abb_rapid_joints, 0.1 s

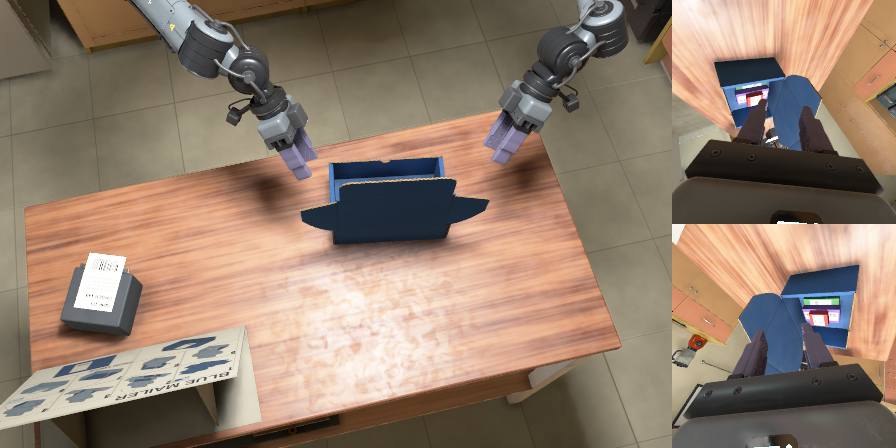R joints 14 49 -38 115 -43 -35 18, 467 -163 216, 49 41 -77, -87 20 -45, 50. L joints -4 22 4 111 -70 -38 -12, 459 197 216, 48 -48 -74, 86 7 51, 46. Torso joints 785. Base. Camera 1067 -110 1343, -39 0 -92, 5 100 -2
T_ROB_R: MoveAbsJ [14.3,49.0,-37.5,114.6,-42.8,-34.5,17.6], vmax, fine, tool0;
T_ROB_R: g_MoveTo 49.6;
T_ROB_L: MoveAbsJ [-3.8,21.9,4.1,111.1,-69.6,-37.8,-12.1], vmax, fine, tool0;
T_ROB_L: g_MoveTo 45.8;
Set_torso [785.1];
Set_base [0.0,0.0,0.0];

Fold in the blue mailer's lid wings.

T_ROB_R: MoveAbsJ [13.2,53.7,-36.9,113.4,-40.4,-24.8,7.0], vmax, fine, tool0;
T_ROB_R: g_MoveTo 46.6;
T_ROB_L: MoveAbsJ [-2.0,24.0,1.6,109.7,-69.4,-35.8,-13.8], vmax, fine, tool0;
